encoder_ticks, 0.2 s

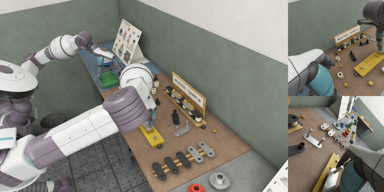R joints 151 21 -114 98 -73 109 -26, 691 -67 921, -17 5 -98, 2 -100 -5, 47, tips 22 11 153, 22 101 155, 9 56 79. L joints 114 81 -56 121 95 -70 32, 634 330 1025, -6 -25 -97, -97 25 -1, 119, tips 22 14 152, 30 -130 154, 6 -130 154. Torso joints 276. Base. Camera 391 -887 1693, 28 76 -58, 91 -41 -10
3765,2285,756,3163,1212,3284,1756,47,22,11,153,22,101,155,9,56,79,3347,2971,1409,3426,3126,1252,2406,119,22,14,152,30,-130,154,6,-130,154,276,0,0,2048

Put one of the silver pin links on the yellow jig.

3760,2283,753,3164,1213,3279,1759,32,21,22,153,22,92,154,9,56,78,3347,2972,1409,3427,3127,1253,2406,119,22,14,152,30,-130,154,6,-130,154,275,0,0,2048
